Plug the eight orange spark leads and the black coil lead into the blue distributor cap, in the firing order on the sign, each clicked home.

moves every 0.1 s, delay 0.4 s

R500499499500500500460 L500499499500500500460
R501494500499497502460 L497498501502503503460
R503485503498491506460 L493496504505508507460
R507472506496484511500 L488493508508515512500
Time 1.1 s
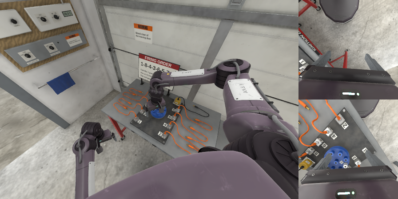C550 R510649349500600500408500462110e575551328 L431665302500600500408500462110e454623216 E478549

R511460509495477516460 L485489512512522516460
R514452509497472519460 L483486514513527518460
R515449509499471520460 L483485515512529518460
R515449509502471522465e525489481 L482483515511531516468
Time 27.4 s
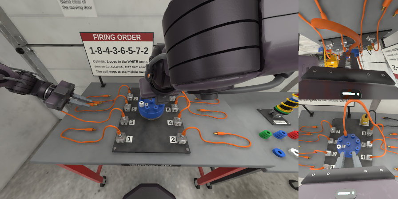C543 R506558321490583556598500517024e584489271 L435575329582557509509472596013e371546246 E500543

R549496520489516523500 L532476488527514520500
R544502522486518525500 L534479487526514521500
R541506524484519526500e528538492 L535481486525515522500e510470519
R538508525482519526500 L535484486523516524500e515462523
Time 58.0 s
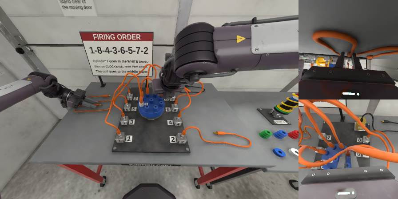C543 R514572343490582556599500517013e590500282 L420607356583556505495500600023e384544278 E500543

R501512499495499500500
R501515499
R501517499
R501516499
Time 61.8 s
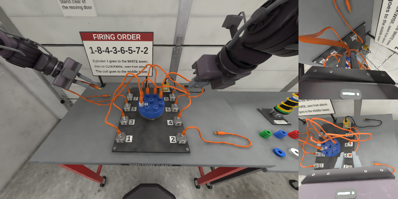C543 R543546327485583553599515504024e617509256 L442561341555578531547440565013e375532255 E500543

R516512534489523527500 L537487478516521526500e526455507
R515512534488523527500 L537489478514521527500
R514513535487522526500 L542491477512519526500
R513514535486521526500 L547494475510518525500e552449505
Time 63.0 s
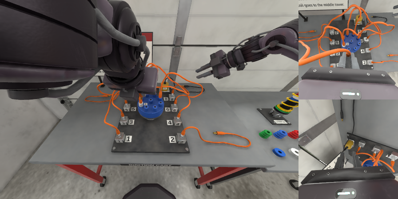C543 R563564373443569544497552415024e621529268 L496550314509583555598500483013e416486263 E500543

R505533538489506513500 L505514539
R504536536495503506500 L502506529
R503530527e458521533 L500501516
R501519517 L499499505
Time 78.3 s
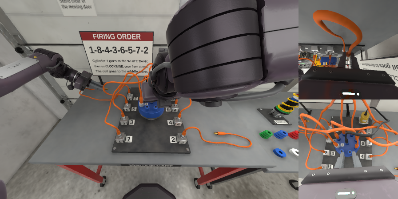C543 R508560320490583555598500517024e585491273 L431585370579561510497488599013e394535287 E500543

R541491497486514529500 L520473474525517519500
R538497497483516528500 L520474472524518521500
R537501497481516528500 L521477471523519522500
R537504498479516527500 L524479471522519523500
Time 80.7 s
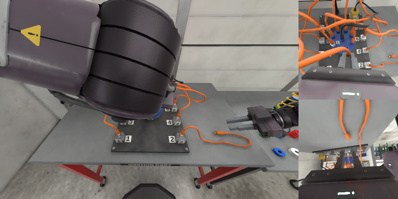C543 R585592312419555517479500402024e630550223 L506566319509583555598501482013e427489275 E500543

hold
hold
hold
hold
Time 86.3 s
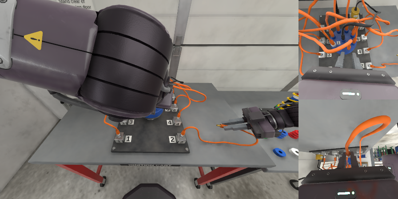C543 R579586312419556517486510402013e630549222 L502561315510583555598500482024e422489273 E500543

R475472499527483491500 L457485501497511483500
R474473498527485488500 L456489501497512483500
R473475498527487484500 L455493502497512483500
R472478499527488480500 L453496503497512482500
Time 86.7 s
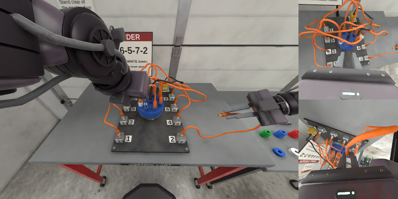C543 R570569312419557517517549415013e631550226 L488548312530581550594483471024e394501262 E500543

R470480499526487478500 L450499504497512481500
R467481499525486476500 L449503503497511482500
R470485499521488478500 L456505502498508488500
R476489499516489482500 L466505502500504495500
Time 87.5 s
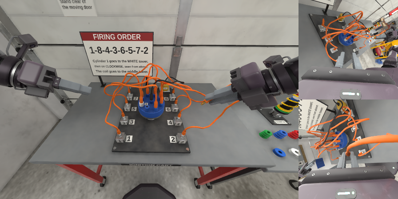C543 R546552312448576538577562482013e631543249 L449547314576558528563442448024e370549236 E500543

R468494498511489477500e467441521 L491503500
R461495497511491474500e450427518
R454499497509494476500e437424508
R447505496506498484500e430434501
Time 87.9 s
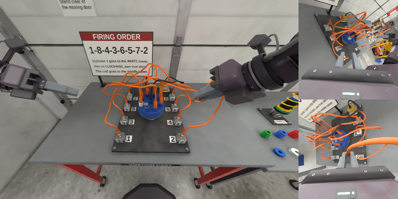C543 R535549311464581546593537507013e624524259 L440549315576558528563442448024e369551234 E500543

R446515499503501492500e432456508
R452529505e442479521 L501499499
R464538515e456497529
R479538529
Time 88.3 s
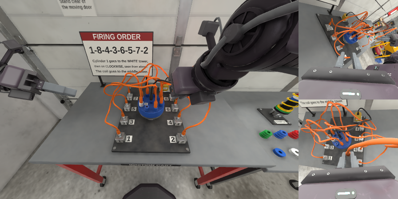C543 R516549310488583555598502518013e598493263 L439549315576558528563442449024e370551234 E500543

R490531534
R495517528
R497506518
R499501507500500500500
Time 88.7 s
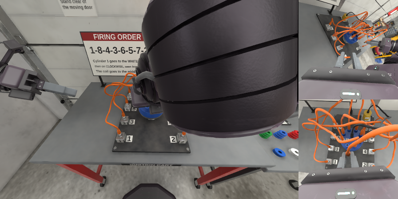C543 R500561315491583555599499517013e580487270 L440549315576558528563442449024e370551234 E500543

hold
hold
R501500499
hold
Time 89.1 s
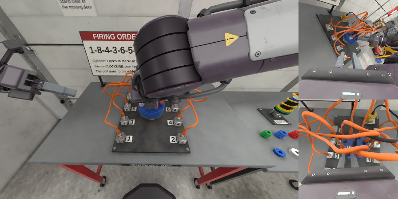C543 R497568327491583555599500517013e575491279 L439549314576558528563442449024e370551234 E500543

hold
R502500498 L503499500
hold
hold
hold
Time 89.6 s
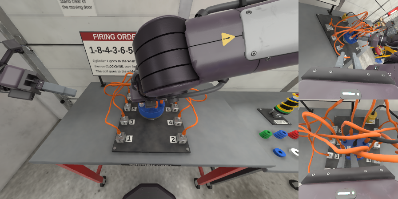C543 R497568327491583555599500517013e575491279 L439549315576558528563442449024e370551234 E500543

R501502499
R501504498
R501505498
R501505499
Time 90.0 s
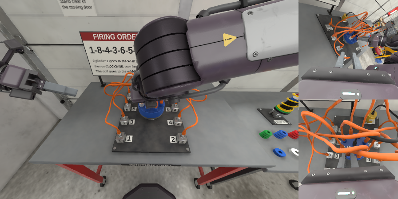C543 R498568326491583555599500517013e575491279 L440549315576558528563442449024e370551234 E500543

R501506499
R501506499
R501506499
R501506499499500500500
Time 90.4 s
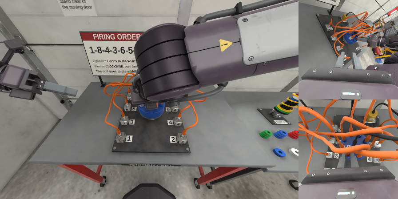C543 R498571326491583555599500517013e575492280 L440549315576558528563442449024e370551234 E500543

R501506499
hold
hold
hold
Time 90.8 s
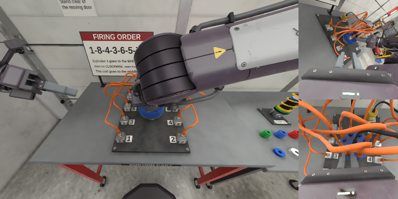C543 R498572326491582556599500517013e574492281 L440549315576558528563442449024e370551234 E500543

R501508499498500500500e497501502
R501513499
R501516499497499499500
R501516499 L501500500
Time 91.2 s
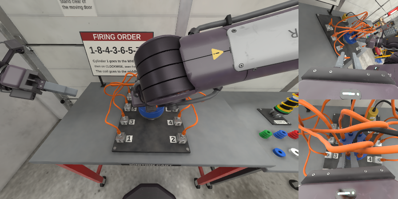C543 R498573326491583555599500517013e574493281 L440549315576558528563442449024e370551234 E500543

R501516499
R501511499
R501507499498500500500
R501503499499500500500
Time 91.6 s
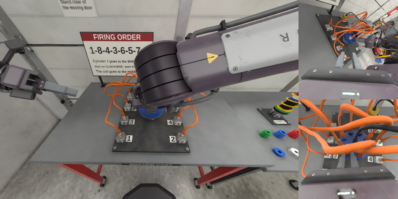C543 R498575327491583555599500517013e573493283 L440549315576558528563442449024e370551235 E500543

R501502499
hold
hold
hold
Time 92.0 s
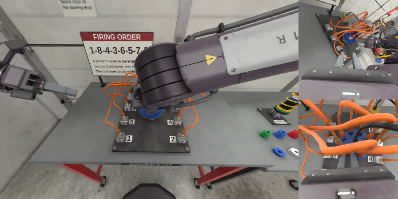C543 R498575327491583555599500517013e573493282 L440549315576558528563442449024e370551235 E500543

R501499499500500500500
hold
hold
hold
R501499499500500500511
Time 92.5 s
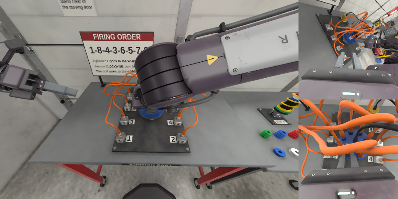C543 R498575326491583555599500517013e574493282 L440549315576558528563442449024e370551234 E500543

hold
hold
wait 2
R502493493
R503483485
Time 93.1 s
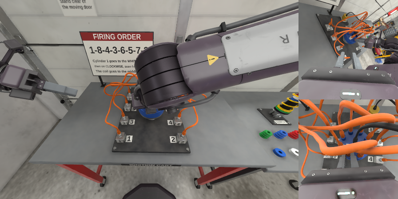C543 R498575326491583555599500517017e574493282 L440549315576558528563442449024e370551234 E500543

R508470475499499501500
R514460467499498502500
R522458472499495507500
R531460482498492513500e571524471
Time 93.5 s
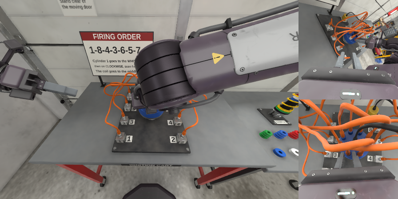C543 R498572323491583555599500517024e575492279 L440549315576558528563442449024e370551234 E500543

R539469491498490516500e579543470
R544482498498489516500e573558471
R546490502497490515500
R549495503498491513500
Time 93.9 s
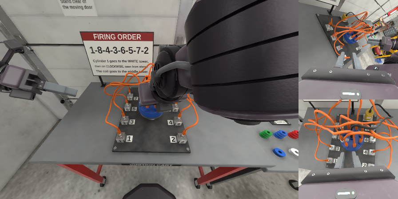C543 R508554313478582552596511524024e597495268 L440549315576558528563442448024e370551234 E500543

R550499503499493510500
R540502503499497505500
R526502502
R512501501500500500500
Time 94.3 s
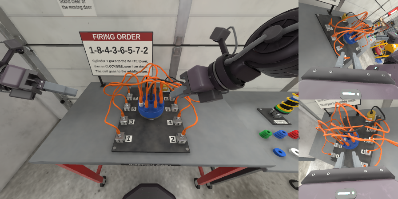C543 R527548313452576544587533538024e625523254 L440549315576558528563442449024e369551234 E500543

hold
hold
hold
hold
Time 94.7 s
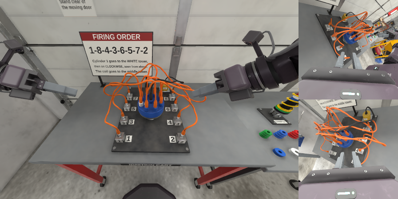C543 R539549314447573542584538540024e629534247 L440549315576558528563442449024e369551234 E500543

hold
hold
hold
hold
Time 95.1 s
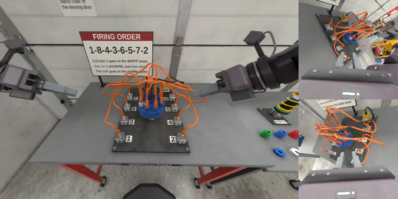C543 R540549315447573542584538540024e630535247 L440549315576558528563442449024e369551234 E500543

hold
hold
hold
hold
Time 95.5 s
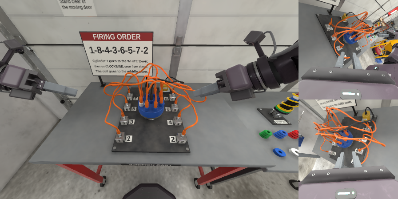C543 R540549315447573542584538540024e630535247 L440549315576558528563442449024e369551234 E500543

hold
hold
hold
hold
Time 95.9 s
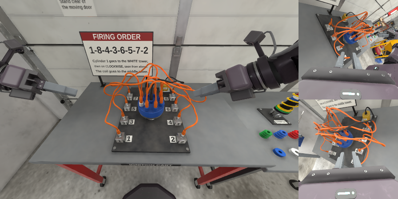C543 R540549315447573542584538540024e630535247 L440549315576558528563442449024e369551234 E500543

done
